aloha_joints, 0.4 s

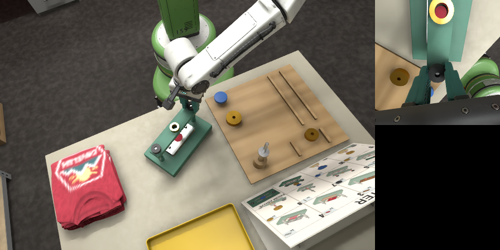R joints -29 88 121 106 -79 -61 138, 687 -137 933, 0 0 -100, -63 -78 0, 27. Torso joints 551. Base. Camera 1125 -199 1660, -46 4 -89, 28 95 -10
[-0.500, 1.540, 2.105, 1.857, -1.373, -1.071, 2.408, 0.29, 0.551, 0.000, 0.000, 0.000]

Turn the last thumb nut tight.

[-0.499, 1.540, 2.106, 1.856, -1.373, -1.071, 2.427, 0.44, 0.551, 0.000, 0.000, 0.000]
